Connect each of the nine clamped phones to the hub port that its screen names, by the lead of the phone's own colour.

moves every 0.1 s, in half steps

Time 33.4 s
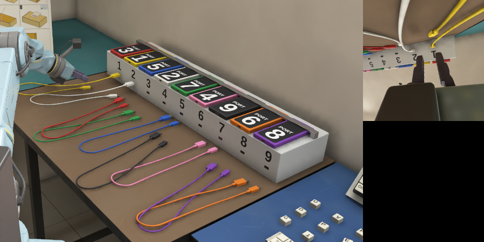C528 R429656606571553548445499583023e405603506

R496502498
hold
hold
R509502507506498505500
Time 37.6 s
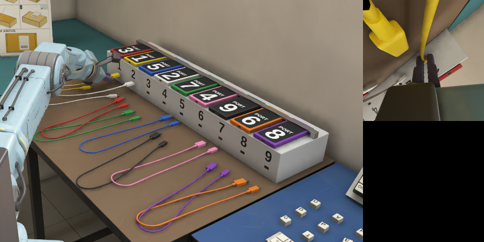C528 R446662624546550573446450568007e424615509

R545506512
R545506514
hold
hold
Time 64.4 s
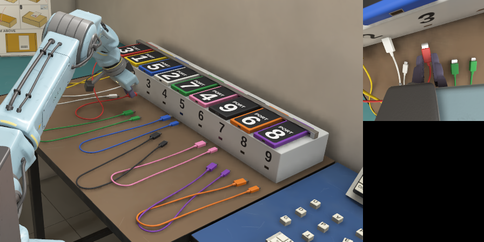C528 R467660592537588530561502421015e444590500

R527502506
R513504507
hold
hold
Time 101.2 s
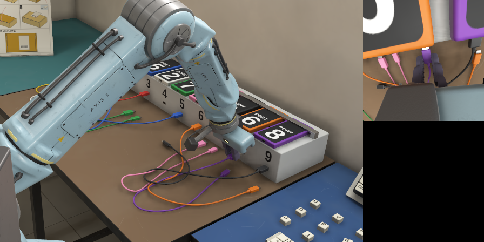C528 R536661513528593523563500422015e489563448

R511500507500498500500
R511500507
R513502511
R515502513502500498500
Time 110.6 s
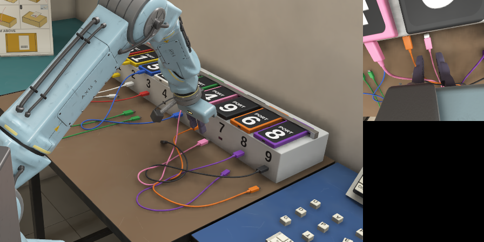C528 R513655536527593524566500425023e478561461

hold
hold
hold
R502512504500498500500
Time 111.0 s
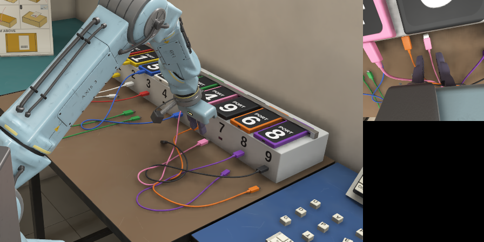C528 R514656536527593524566500425023e478561461

R506526505500496500500
R511538509500496500500
R511544511500496500500
R509538509
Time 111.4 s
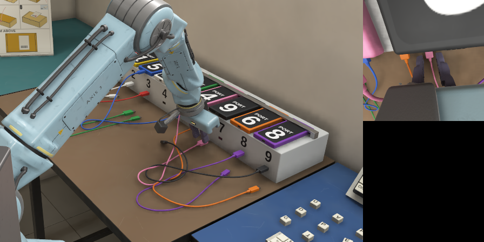C528 R516664538526593525569500427023e481567465

R506526505500498500477
R506512501
R504504498
hold
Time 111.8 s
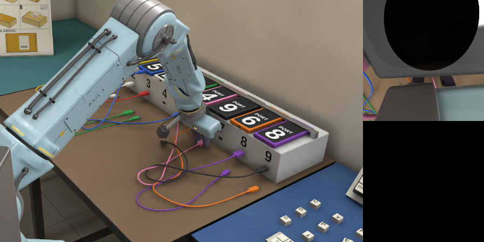C528 R517667538526593525569500428023e482569466

hold
hold
hold
hold
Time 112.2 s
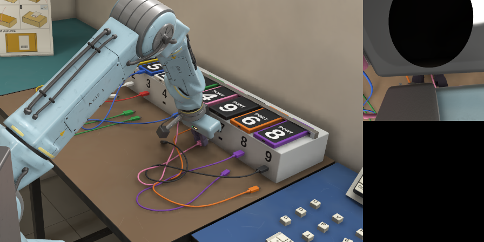C528 R517667538526593525569500428015e482569466

hold
R496490496
R492476495
R484452499e490474481
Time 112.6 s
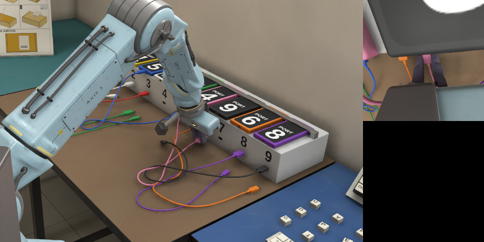C528 R516664537526593525569500428015e481567465

R481432508
R477414516500502500500
R476410526
R463424541500502500500
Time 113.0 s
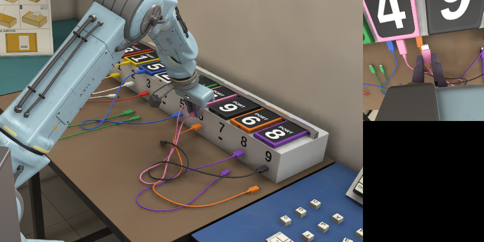C528 R510645541527593525568500427015e476560461

R451448558500504500500
R440476571
R436502574500504500500
R438530572500504500500e475540560
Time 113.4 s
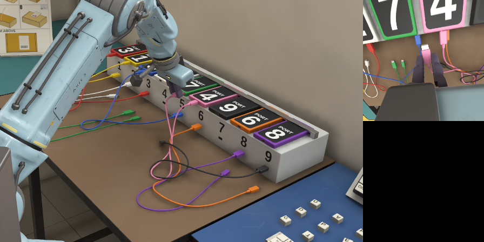C528 R497641556527593524566500425015e468561470

R445552565500504500500
R447562563500504500500
R447562561500504500500
R455560556
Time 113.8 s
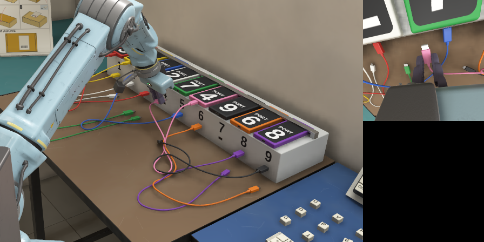C528 R486654570527593523564500423015e463573483

R466554549502502500500
R485534537
R506514524
R511506511
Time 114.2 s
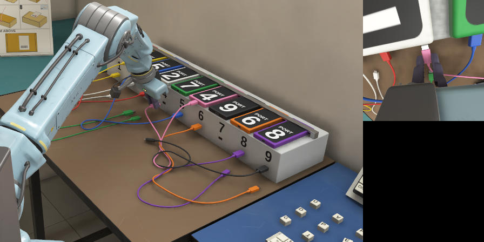C528 R484661577527593524563501423015e460582491

hold
hold
R500498500
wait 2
R502498504
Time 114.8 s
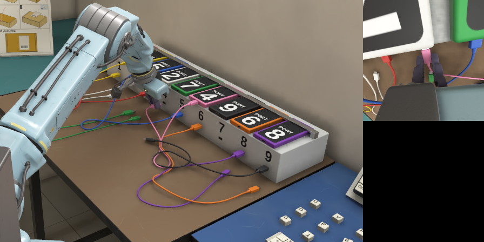C528 R484661577527593524563501423015e460583491

R507498507500502502500
R511500509
R515500509500500500500
R521500508502498498500
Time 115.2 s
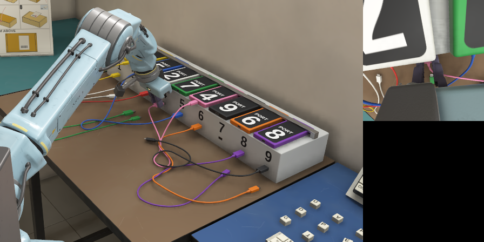C528 R486660579527594523563502422015e461585492

R527502510502498496500
R533504509504500496500
R535504505503500494500
R535504505503498494500
R535504507
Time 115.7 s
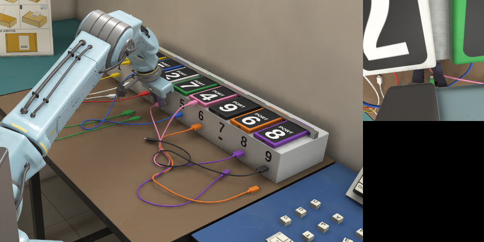C528 R487660580527593524564502423015e462587492

hold
hold
R526504504502500496500
R516502503
R506500501500502498500
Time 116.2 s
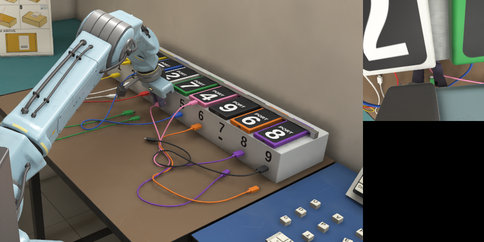C528 R487660580526593524563502423015e462586492

R500500500498502498500
R500500498
R500500498
hold
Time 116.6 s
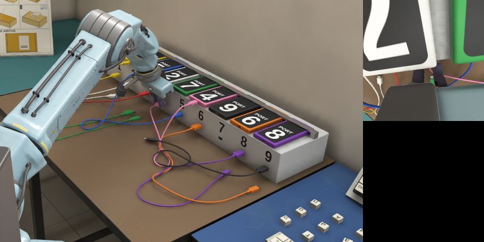C528 R487660580527593524563501422015e461586492

hold
R498500498498500502510
R498500498498500502509
R498500498500500500500
hold
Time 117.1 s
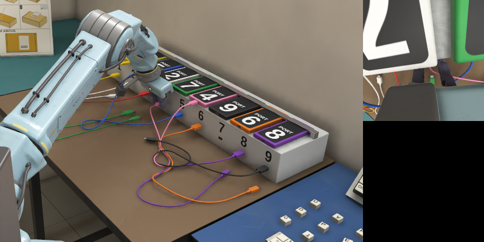C528 R487661580527594523563501422024e461586492

R498492498
R492482497
R471476490500500500492
R442480481500502500500e481456486
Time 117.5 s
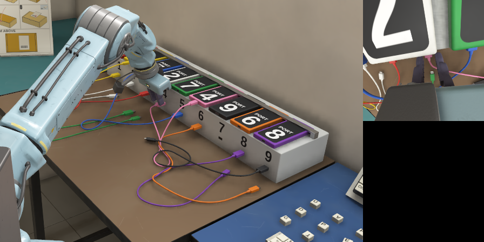C528 R485658579527593523563501422022e460583491

R422484475500502500490
R413492473
R424500478500502500497
R450500484
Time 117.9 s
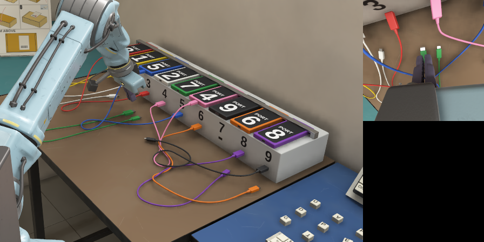C528 R467655574527593523562502422003e452573489

R473500490
R488500497
hold
hold
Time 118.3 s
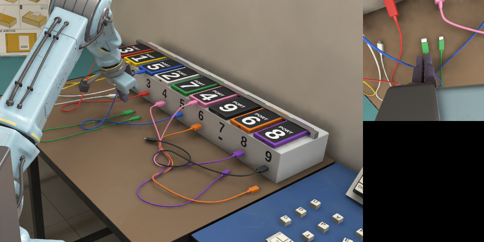C528 R463656572527593523562502421003e450572489

hold
R504510504
R509522507500502498500
R511538509
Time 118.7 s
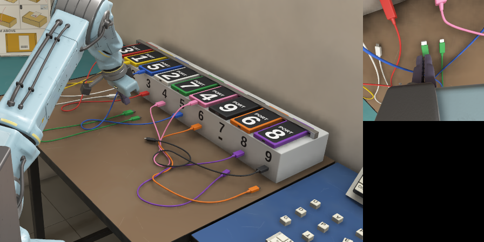C528 R464659573528593523561501421003e450573490

R509542511
R499530508
R484512503500500500520
R484502501
